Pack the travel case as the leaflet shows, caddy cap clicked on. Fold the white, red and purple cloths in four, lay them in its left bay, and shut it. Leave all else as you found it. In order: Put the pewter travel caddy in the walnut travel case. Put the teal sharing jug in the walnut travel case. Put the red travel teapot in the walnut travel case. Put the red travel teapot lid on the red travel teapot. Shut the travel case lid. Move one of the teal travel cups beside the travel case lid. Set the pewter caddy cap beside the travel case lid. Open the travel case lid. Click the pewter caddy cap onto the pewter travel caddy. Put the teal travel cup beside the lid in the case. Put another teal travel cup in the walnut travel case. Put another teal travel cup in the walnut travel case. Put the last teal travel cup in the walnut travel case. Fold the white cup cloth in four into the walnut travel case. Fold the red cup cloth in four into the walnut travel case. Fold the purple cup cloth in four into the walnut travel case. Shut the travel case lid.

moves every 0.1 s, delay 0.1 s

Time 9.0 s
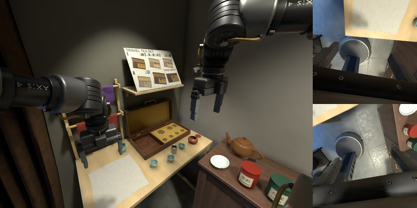C520 R542543343500600500586500551110e589480299 L450585335500600500586500551110e435498269 E470520

hold
E490507
E464526
E431550
E402570
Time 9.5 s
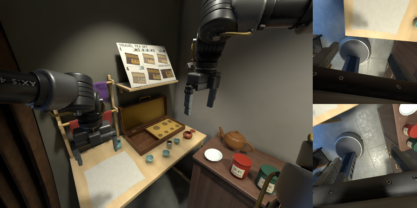C523 R533541346500600500582500557110e583479306 L442584331500600500582500558110e432497264 E465523

E390579
E397574
E424555
hold
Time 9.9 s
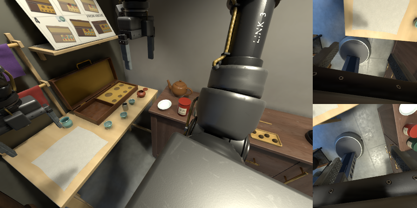C541 R480534352500600500550500587110e542472337 L403577300500600500550500587110e423490235 E440542

hold
hold
hold
hold
hold
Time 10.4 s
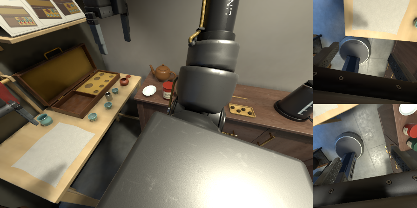C545 R467533350500600500541500591110e531470341 L396576290500600500540500591110e423488228 E434546

hold
E505499
E521497
E547493
E576488
E604483
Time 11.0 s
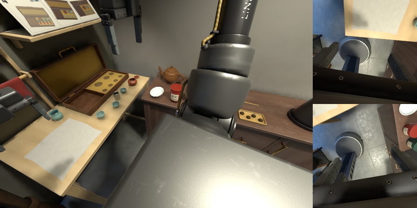C544 R481533353500600500551500586110e543471337 L404576301500600500550500586110e423489236 E441545

E628479
E649476
E663475
E670474
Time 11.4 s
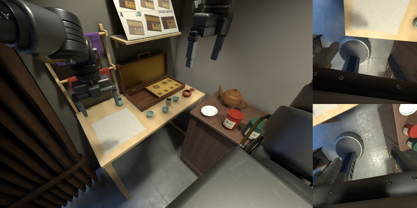C539 R547535343500600500588500547110e592472298 L455578340500600500588500547110e437490274 E472540

E670473
E664474
E651476
E632479
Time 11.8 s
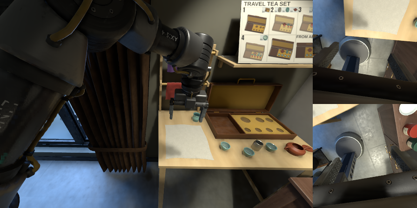C533 R611537282500600500597500477110e614475218 L539580340500600500597500477110e483493303 E514533

E608483
E580487
E549492
hold
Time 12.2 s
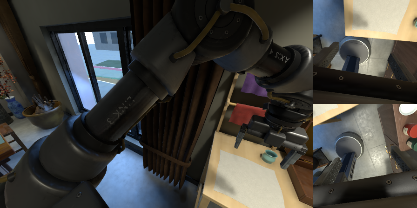C529 R623539226500600500577500436110e598476168 L585582311500600500577500436110e518494302 E540529

hold
hold
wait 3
E499501
E487509
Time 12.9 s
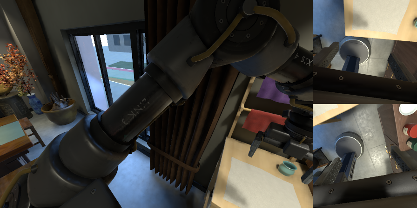C528 R623539219500600500573500432110e594477162 L589582306500600500573500432110e522495301 E543529

E461526
E427549
E395570
E373585
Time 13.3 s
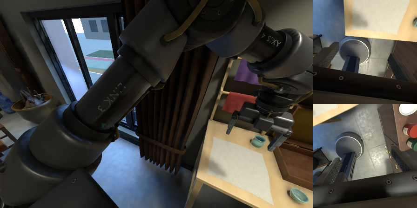C535 R622536244500600500585500447110e605474182 L573579322500600500585500447110e508492305 E532536

E366589
E376582
E401566
E437543
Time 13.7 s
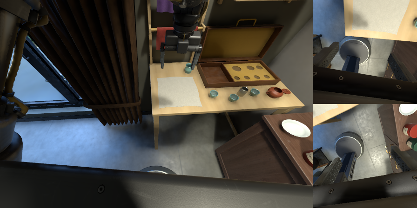C556 R596530311500600500600500499110e614467249 L513572352500600500600500499110e466485303 E501557

hold
hold
hold
hold
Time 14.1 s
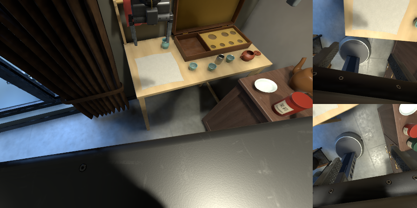C563 R583528327500600500599500515110e610465269 L495571355500600500599500515110e456483299 E492563

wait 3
B500500496
B500500487
B500500475
R502500499 B500500464
